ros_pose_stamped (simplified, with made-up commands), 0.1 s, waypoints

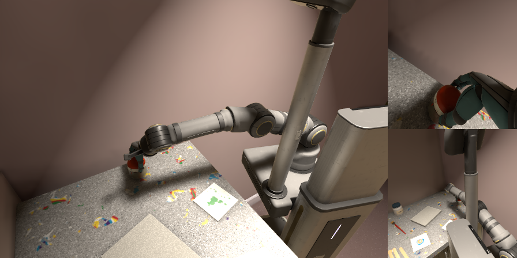R 60 634 50, 0 25 -97, 96 27 7, 58, tips 6 4 104, 19 74 105, 3 75 104. Camera -530 546 601, 80 -15 -58, -19 -98 0
pose: {position: {x: 0.0597, y: 0.6339, z: 0.0496}, orientation: {x: -0.598, y: -0.792, z: -0.099, w: 0.075}}
gripper: {position: 0.0576}
thumb: {thumb_x: 0.0062, thumb_y: 0.0045, thumb_z: 0.1037}
index: {index_x: 0.0191, index_y: 0.0744, index_z: 0.1054}
middle: {middle_x: 0.0027, middle_y: 0.0750, middle_z: 0.1044}

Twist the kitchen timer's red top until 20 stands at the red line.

pose: {position: {x: 0.0600, y: 0.6179, z: 0.0917}, orientation: {x: -0.598, y: -0.791, z: -0.101, w: 0.075}}
gripper: {position: 0.0716}
thumb: {thumb_x: 0.0086, thumb_y: -0.0048, thumb_z: 0.1036}
index: {index_x: 0.0187, index_y: 0.0826, index_z: 0.1054}
middle: {middle_x: 0.0032, middle_y: 0.0834, middle_z: 0.1049}
